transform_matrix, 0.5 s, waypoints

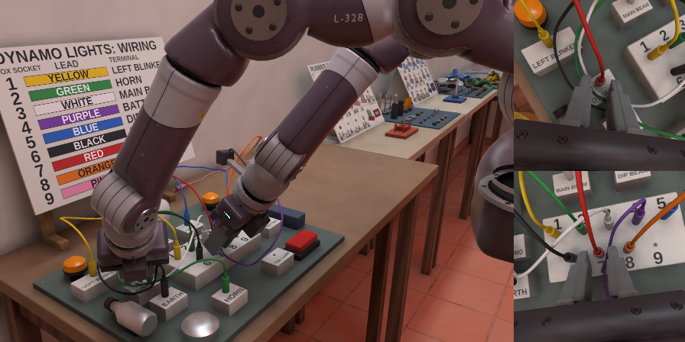R 530 182 69, 57 2 -82, 2 -100 -1, 22. L 571 329 66, 46 -37 -80, -63 -78 0, 22. Base. Camera 40 727 468, 56 -75 -34, -80 -60 0
right matrix: 0.820 0.016 0.571 0.530 0.008 -1.000 0.016 0.182 0.572 -0.009 -0.820 0.069; gripper: 0.022
left matrix: 0.629 -0.626 0.461 0.571 -0.501 -0.780 -0.375 0.329 0.594 0.005 -0.804 0.066; gripper: 0.022
base: 0.000 0.000 0.000

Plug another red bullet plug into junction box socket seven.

right matrix: 0.820 0.017 0.572 0.512 0.010 -1.000 0.016 0.182 0.572 -0.007 -0.820 0.096
left matrix: 0.629 -0.626 0.460 0.557 -0.500 -0.779 -0.377 0.342 0.595 0.007 -0.804 0.092; gripper: 0.023
